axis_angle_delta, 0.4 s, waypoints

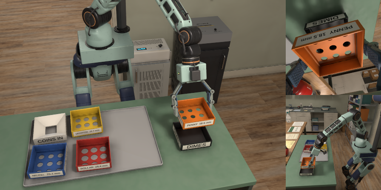R 627 280 117, 43 0 -90, 3 100 1, 119. Base. Camera 1360 -93 864, -75 18 -64, 23 97 1

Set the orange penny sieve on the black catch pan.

position: 1.6 -0.4 -1.8; gripper: 10.5
base: 0.0 0.0 0.0
